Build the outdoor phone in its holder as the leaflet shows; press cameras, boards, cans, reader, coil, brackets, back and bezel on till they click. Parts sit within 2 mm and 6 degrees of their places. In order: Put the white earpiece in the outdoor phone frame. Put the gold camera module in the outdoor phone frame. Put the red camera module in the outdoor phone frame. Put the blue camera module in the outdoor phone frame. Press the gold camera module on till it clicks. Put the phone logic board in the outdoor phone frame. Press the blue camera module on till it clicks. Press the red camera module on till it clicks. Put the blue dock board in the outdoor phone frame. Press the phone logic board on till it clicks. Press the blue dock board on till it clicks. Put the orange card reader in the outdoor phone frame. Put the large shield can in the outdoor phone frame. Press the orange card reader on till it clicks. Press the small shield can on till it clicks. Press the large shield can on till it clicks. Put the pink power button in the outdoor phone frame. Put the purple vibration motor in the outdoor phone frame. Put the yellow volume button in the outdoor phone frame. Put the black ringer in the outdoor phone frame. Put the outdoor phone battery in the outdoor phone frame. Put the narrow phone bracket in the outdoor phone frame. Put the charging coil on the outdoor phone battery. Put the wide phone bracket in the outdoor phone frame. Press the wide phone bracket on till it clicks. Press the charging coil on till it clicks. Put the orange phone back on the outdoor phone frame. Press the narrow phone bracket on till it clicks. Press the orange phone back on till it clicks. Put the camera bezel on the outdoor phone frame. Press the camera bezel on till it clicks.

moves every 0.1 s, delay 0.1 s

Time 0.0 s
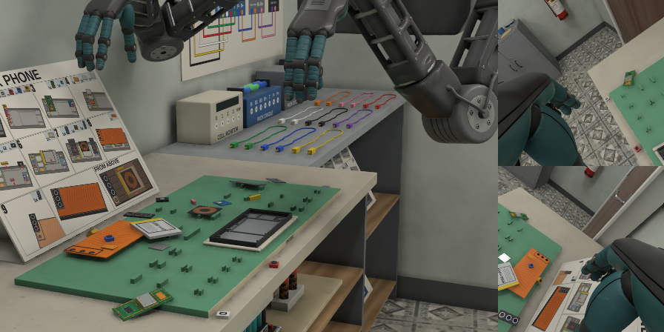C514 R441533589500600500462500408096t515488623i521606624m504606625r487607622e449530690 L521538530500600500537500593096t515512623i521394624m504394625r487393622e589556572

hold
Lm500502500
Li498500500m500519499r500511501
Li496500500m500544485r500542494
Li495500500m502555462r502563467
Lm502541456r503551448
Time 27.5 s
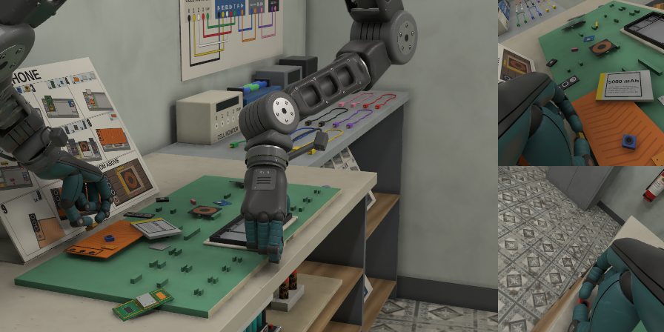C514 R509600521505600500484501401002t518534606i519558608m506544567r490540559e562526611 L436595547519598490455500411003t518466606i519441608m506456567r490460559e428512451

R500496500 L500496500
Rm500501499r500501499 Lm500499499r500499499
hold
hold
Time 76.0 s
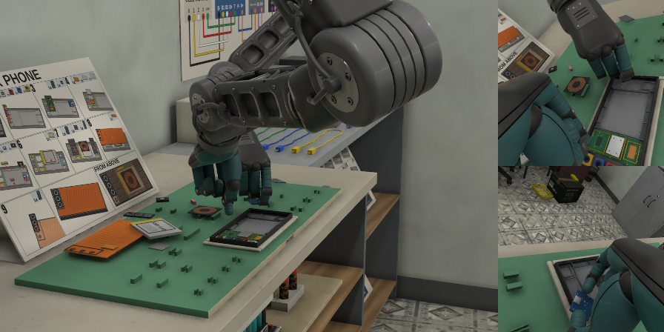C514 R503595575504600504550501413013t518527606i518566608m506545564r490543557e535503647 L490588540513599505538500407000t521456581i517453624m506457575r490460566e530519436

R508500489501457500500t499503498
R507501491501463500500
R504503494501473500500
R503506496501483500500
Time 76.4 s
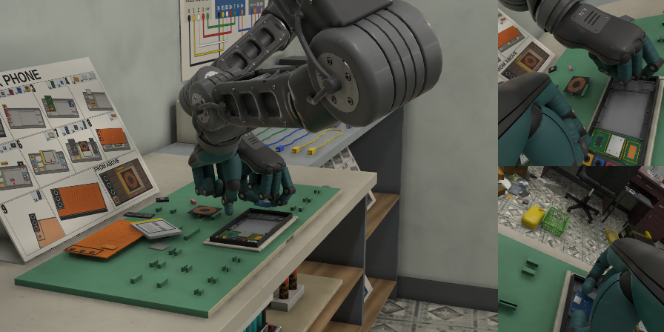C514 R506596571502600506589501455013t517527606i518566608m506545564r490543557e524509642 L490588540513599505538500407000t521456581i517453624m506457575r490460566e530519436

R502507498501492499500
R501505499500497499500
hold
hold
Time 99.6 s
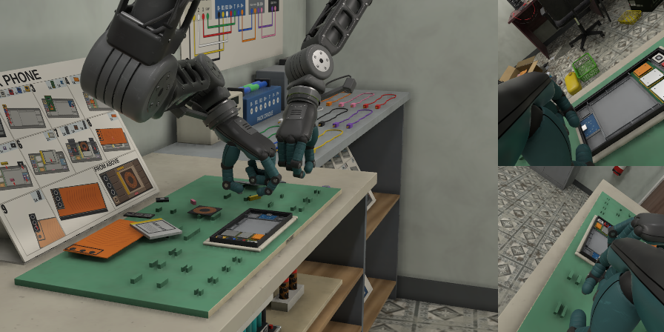C514 R525590600505600499463501407012t519529607i517567609m506544575r490540566e568484680 L499591574500600502408499539013t517473607i517433608m506456574r490460566e461529500

Rt544537492i503554504m496541549r498517543
Rt539551478i507564489m497594534r494566550
Rt515555467i509545484m498599504r493597521
Rt492543473i507523485m502564481r495582491
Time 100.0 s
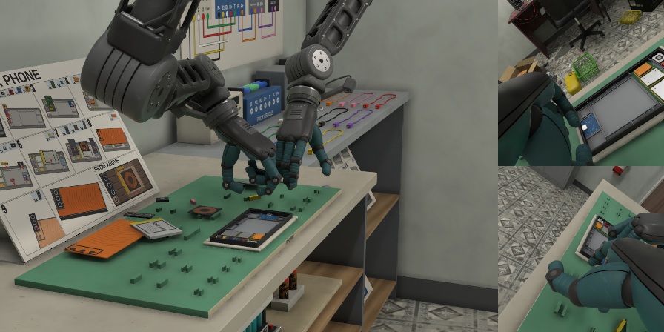C514 R525590600505600499463501407036t570580590i523634606m502628621r484600621e568484680 L499591574500600502408499539013t517473607i517433608m506456574r490460566e461529501

Rt490524481i504507494
Rt492507497i499495505r500510492
Rt498489508i492468523m500475514r500489508
Rt492474515i490437528m500422512r503439516
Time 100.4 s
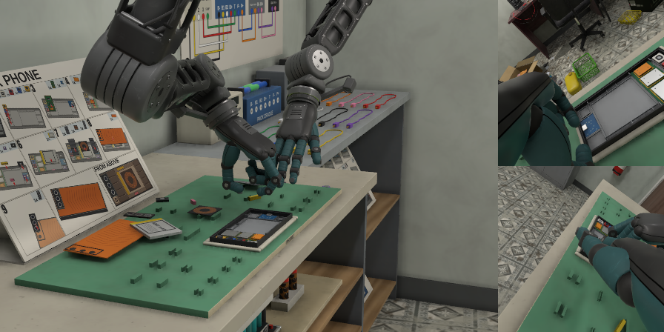C514 R525590600505600499463501407024t559603574i525636604m504648607r483639603e568484680 L499591574500600502408499539013t517473607i517433608m506456574r490460566e461529501

Rt480461512i494421516m502401476r506407487
Rt468454499i499440503m503428456r507421455
Rt473466493r503463450
Rt485481494
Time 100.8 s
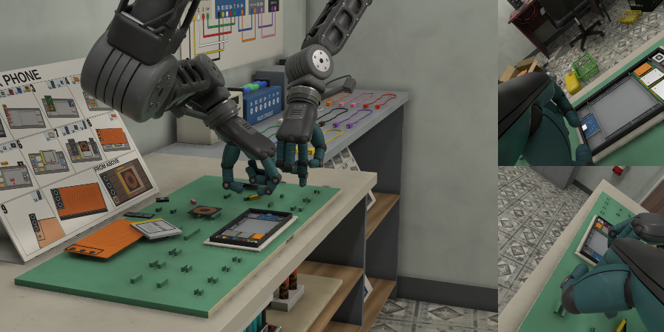C514 R525590600505600499463501407000t530552584i517551625m506544582r489541575e568484680 L499591574500600502408499539013t517473607i517433608m506456574r490460566e461529501

Rt493493498i500497499m500499493r501499491
Rt498498499m500500495r500500497
Rt498498499m500500496 L497497498500496500500
Ri500499500 L494494495500491500500
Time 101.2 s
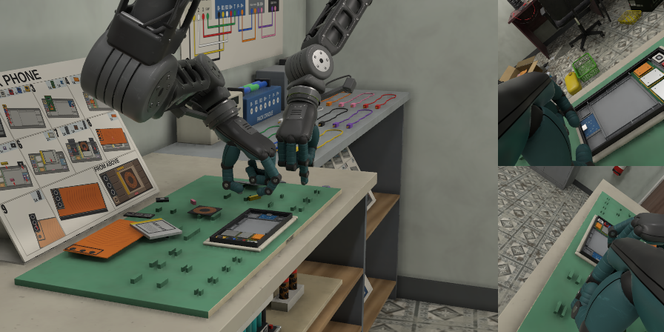C514 R525590600505600499463501407000t523545581i517548625m506544575r490540566e568484680 L499591574500600502407499538013t517473607i517433608m506456574r490460566e461529500

R498497495500502500500t498499499 L488495489499481500500
R495494488500505500500 L482498485499471500500
R491494475499511499500 L476500480499463500500
R486498464499516498500 L473500477499458500500
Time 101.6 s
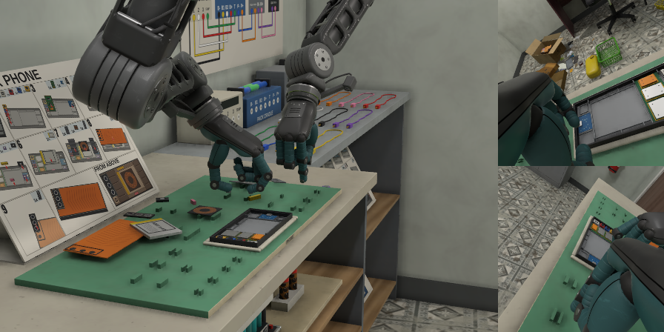C514 R523588595505600498456501410000t521544580i517547624m506543574r490540566e570487678 L492590568499600501400499501013t517473607i517433608m506456574r490460566e461529484

R483500453499520498500 L472500476498456500500
R481500449499522498500 L472500477498456499500
R480499448498524498500 L472500477499457499500
R479500448498524499500 L472500477499457500500
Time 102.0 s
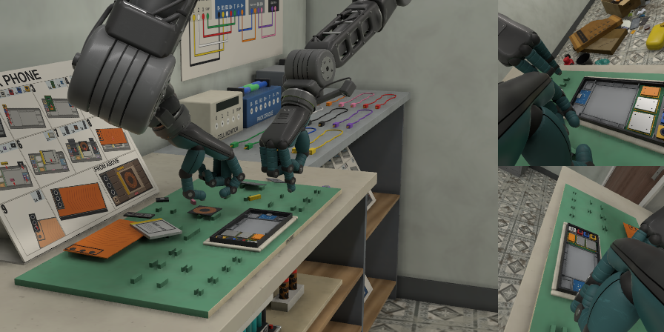C514 R515588575507600494431501428000t521544580i517547624m506543574r490540566e576506664 L480590558501600498419499441013t517473607i517433608m506456574r490460566e466525460

R480500447499524499500 L472500477499457500500
R481500447499524499500 L473501477500457499500e526483458
R482500451498522499500 L474501478500459499500e528484464
R484500456498519500500 L478501480500463499500e526487472
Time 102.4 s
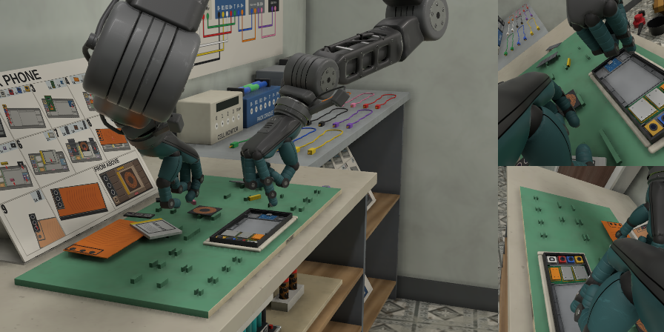C514 R507588553506599489411501455000t521544580i517547624m506543574r490540566e585521635 L469590548504600498468499405013t517473607i517433608m506456574r490460566e476518443

R488502467499514500500 L483500486500473500500e521491482
R492506479500510500500 L489501491500482500500
R496507490500505500500 L494501497500491500500
R499505497
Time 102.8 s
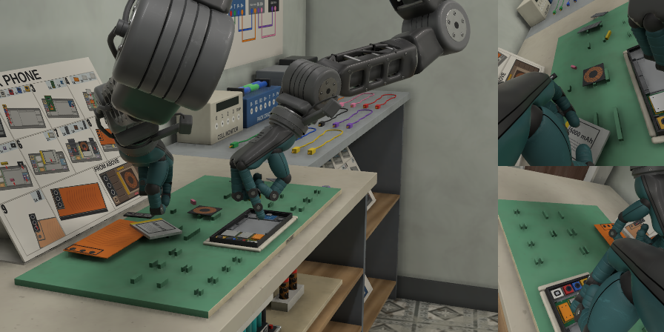C514 R503590542505599487405501469000t521544580i517547624m506543574r490540566e588524619 L463590544505600500496500400013t517473607i517433608m506456574r490460566e482515438

R499502500
L500500500500500500500
hold
hold
R500506500
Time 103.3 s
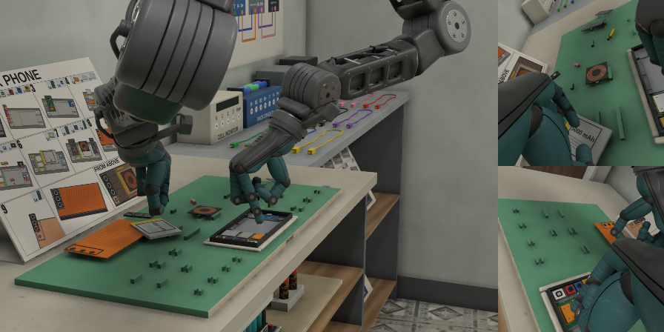C514 R503591542505599487405500469000t521544580i517547624m506543574r490540566e588524619 L463590544505600500497500400013t517473607i517433608m506456574r490460566e483515438

R501511500e497502501
R500511500e497502501
R500508500e498501500
R500507500e498501499
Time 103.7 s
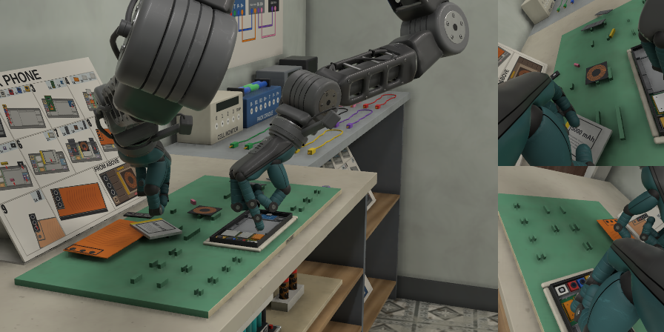C514 R503594543505599487405500469000t521544580i517547624m506543574r490540566e587525619 L463590544505600500497500400013t517473607i517433608m506456574r490460566e483515438

R500507500e499501500
R500508500e499501499
R502509500e499501499
R503509500e499500500
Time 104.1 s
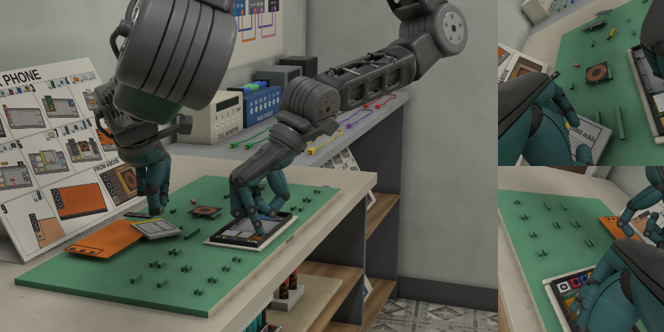C514 R503596542504599486405500469000t521544580i518544623m506543574r490540566e587525619 L463590544505600500497500400013t517473607i517433608m506456574r490460566e483515438

Ri499503501e499500500
hold
hold
R504502501i499507502
R504496501i499508503
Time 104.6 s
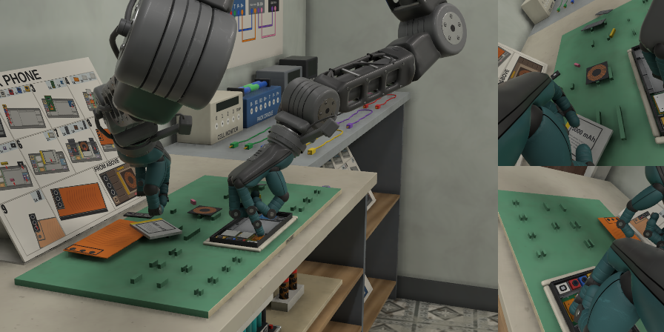C514 R502596542504599486405499469000t521543580i518544623m506543574r490540566e586525619 L463590544504600500497500400013t517473607i517433608m506456574r490460566e483515438

R503494500i499505502 L501500500
R500493500i499504501
R495491502i500499500
R491490503
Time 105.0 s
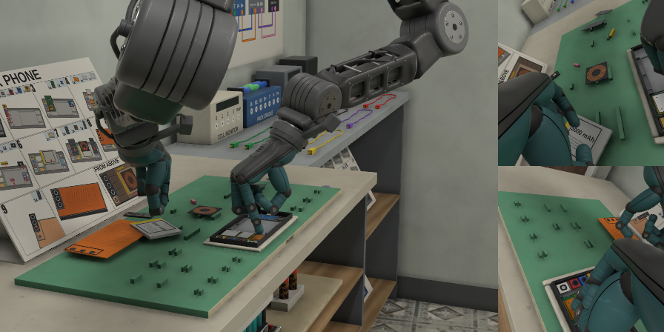C514 R503594543505599487405500469000t521544580i517550625m506543574r490540566e587525619 L463590544505600500497500400013t517473607i517433608m506456574r490460566e483515438

R487496505
R487505504
R492508503
R498508501
